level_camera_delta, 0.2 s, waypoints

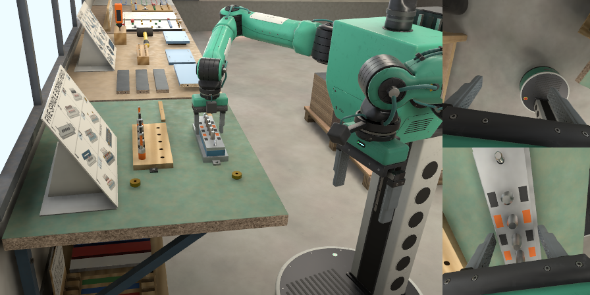R -18 622 1345, 1 100 1, 98 -1 19, 71. L 259 417 648, 0 100 0, -42 0 91, 110. Base. Camera 675, 2 46 89, 100 -4 0

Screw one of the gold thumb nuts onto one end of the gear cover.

R498479498500501500500 L501500500500500500500 B500500500
